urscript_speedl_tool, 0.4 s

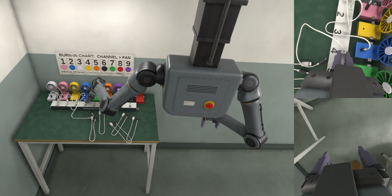R 526 1072 1034, 0 100 0, 100 0 -4, 94. L -399 1067 1240, -53 85 -1, -3 0 100, 15. Base. Camera 1133, 4 63 77, 100 -7 0

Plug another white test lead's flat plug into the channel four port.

speedl(in_tool([0.000, 0.000, 0.000, 0.00, 0.00, 0.00]), a=5) # right
rq_move(0) # right
speedl(in_tool([-0.007, 0.000, 0.011, 0.00, 0.00, 0.00]), a=5) # left
rq_move(255) # left
set_base([0.000, 0.000, 0.000])
